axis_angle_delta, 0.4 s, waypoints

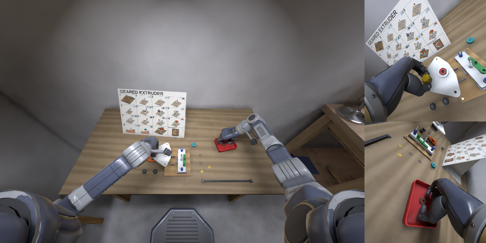R 526 -270 16, 0 0 -100, 3 100 0, 17, tips 17 24 106, 17 70 108, 6 43 74, -10 40 66, -21 39 59. L 414 140 127, 0 0 -100, -100 -1 0, 18, tips 15 -29 124, 23 -64 125, 6 -61 125, -10 -43 56, -22 -41 51. Base. Head 0 50. Camera 111 0 734, 64 0 -77, 0 -100 0

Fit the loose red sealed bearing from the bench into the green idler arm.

right position: -0.6 -5.1 2.7; rotation: 0.01 0.00 -1.00 14.9; gripper: 1.7; thumb: 0.0 0.0 0.0; index: 0.0 0.0 0.0; middle: 0.0 0.0 0.0; ring: 0.0 0.0 0.0; little: 0.1 0.0 -0.1
left position: 0.0 0.0 0.1; gripper: 0.3; thumb: 0.3 -2.6 -1.0; index: -0.2 1.5 -0.6; middle: 0.0 1.2 -0.5; ring: 0.0 0.1 0.0; little: 0.0 0.0 0.0
base: 0.0 0.0 0.0
